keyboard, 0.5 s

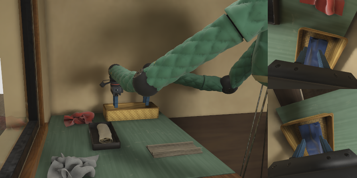R 78 376 1579, -9 99 4, 23 6 -97, 48. L -110 377 1516, -1 100 6, -23 -6 97, 36. Base. Camera 467, 0 18 98, 100 -1 0

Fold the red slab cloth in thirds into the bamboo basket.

R> d10 r38 s26 j5 L> r39 s24 i2 j1
